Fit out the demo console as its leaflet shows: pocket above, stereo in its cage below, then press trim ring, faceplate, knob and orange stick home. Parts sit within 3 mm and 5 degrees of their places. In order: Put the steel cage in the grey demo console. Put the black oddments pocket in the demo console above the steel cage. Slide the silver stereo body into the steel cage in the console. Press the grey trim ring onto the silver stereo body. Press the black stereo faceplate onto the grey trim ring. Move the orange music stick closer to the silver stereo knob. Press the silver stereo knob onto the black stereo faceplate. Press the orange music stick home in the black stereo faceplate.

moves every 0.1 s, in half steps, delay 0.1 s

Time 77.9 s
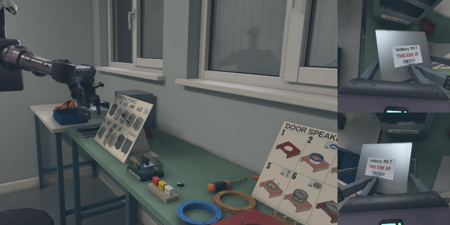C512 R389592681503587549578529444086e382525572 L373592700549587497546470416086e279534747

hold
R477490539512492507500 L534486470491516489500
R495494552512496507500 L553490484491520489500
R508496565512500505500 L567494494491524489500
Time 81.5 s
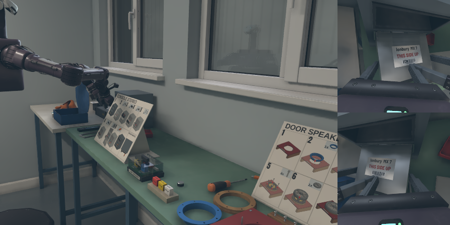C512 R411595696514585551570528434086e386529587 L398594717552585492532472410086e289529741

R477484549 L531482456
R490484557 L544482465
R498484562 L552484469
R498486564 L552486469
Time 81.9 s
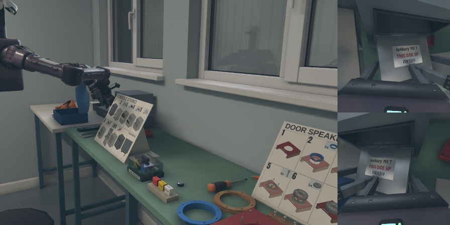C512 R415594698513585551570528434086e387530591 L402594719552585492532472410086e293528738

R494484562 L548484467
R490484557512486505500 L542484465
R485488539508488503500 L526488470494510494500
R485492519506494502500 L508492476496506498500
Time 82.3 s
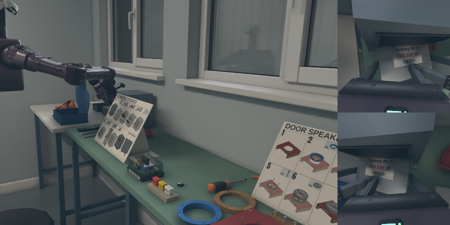C512 R421595702513585550570528434086e388529597 L408595723552585492532472410086e297526733

R490494503504496500500 L497494490498504498500
R499494492500498500500 L488492503500500498500
R491478485500500500500 L478478501
R480462477 L468468492504500500487
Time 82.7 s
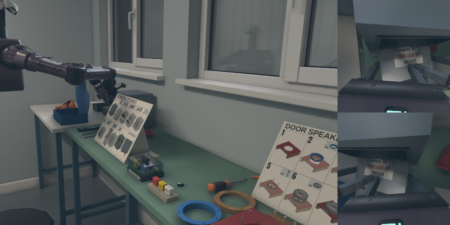C512 R421594701513586550570527434080e388529595 L407594724551585493533473410080e295526736

R458448461 L466476474516496495500
R441442448 L467492456527494490473
R436440434 L468502446533492486500
R439444426 L470506444535492484462
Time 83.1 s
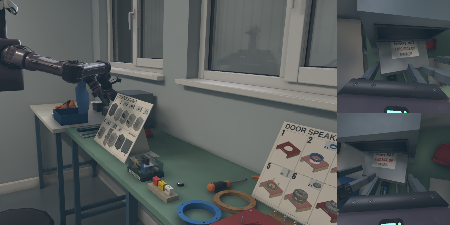C512 R412583692514585550570527434080e386524582 L400590717556583507535484408066e291527740

R447454420 L475516456531492484500
R459464421 L484526469525494482470
R470474436 L493540485517498481500
R481482457 L500546500511500481490
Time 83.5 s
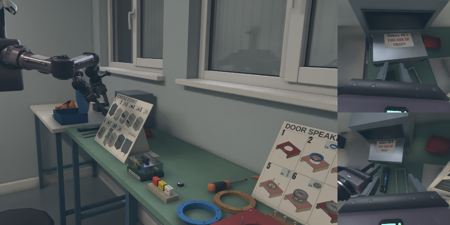C512 R402574675514585550570527434080e380519566 L396595708565571527538500408016e291530739

R489492479 L505534510505500486500
R494496496 L509516511502500494500
L515504511
L519500513
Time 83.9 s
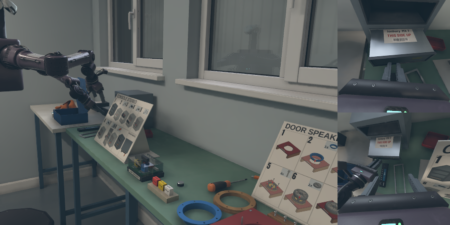C512 R400572671514586550570527434080e378517563 L398602710570565530539500408012e292531738

L527496518
L538496525
R500500500 L542498527
L540500527
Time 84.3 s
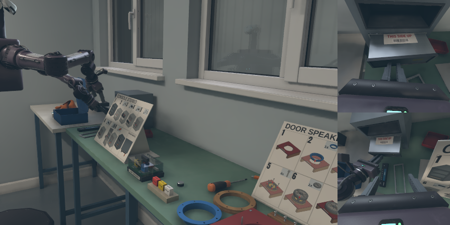C512 R400572671514586550570527434080e378517563 L405601714570565530539501408013e295530735

L536500524
L534498524
L532498524
L531496522
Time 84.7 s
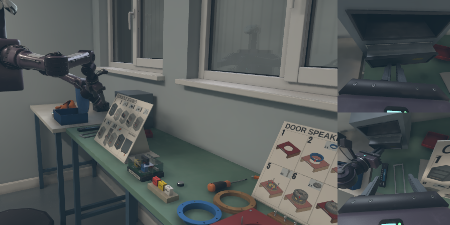C512 R400572670514586550570527434080e378517563 L414602719570565530539501408013e299530730

L523496518500500498500
L513496511
L509498509
L508498507
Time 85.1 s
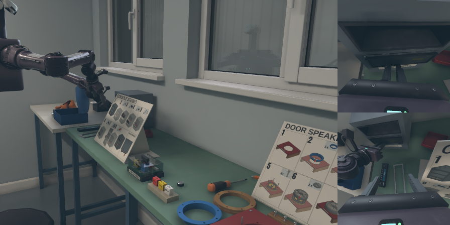C512 R400572671514586550570527434080e378517563 L419602723570564530539500408012e301530727

hold
hold
hold
hold
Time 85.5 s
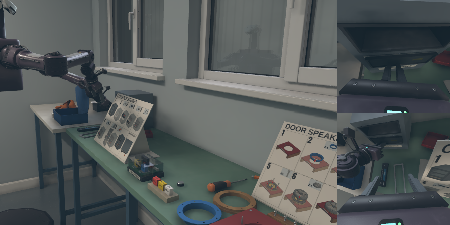C512 R400572670514586550570527434080e378517563 L419602723570565530539500408013e301530726

hold
L506498506
hold
R500498502
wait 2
R500500500
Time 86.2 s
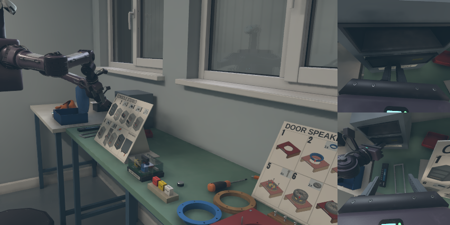C512 R400572671514586550570527434080e379518564 L419602723570565530539500408012e301531726

hold
R502488504500500494500 L496498500
R509468515505500486500 L477498488
R514442525508502474500 L448498472500500500503
R516416531511502463500e509488515 L422494465
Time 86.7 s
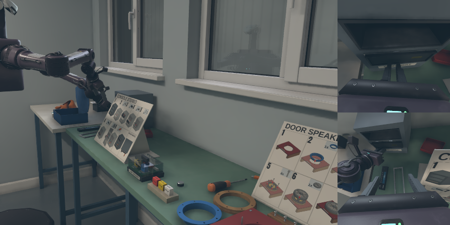C512 R403566673523582552572522434080e379517564 L414602720570565530539500408012e298530731

R518402535511502457500e515486519 L404492466498500502513
R522402536511504457500 L388496470498498504500e453498551
R522418532508504464500 L381496476498496504518
R516440523506504474500 L379496480496496506500
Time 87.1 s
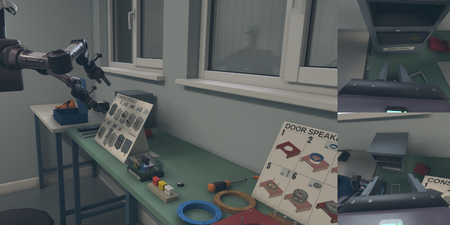C512 R408545681547567557575504434080e382514569 L391601713569566530540500408037e287530743

R509464515505502484500 L377498482495496508513
R502482506503502492500 L375494484498496506500
L374494490497494508516
L374494496495494508500
